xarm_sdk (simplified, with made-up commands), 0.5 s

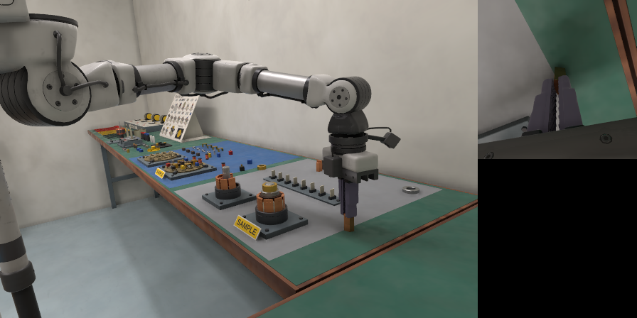R 712 -197 43, 0 0 -100, -21 -98 0, 5. Base. Camera 240 -616 305, 47 85 -23, 86 -50 -8
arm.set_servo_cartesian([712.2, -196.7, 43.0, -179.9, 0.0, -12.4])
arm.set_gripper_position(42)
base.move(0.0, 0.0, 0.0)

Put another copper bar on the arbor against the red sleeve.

arm.set_servo_cartesian([711.9, -193.3, 57.2, -179.8, 0.0, -12.9])
arm.set_gripper_position(1)
base.move(0.1, 0.0, 0.0)
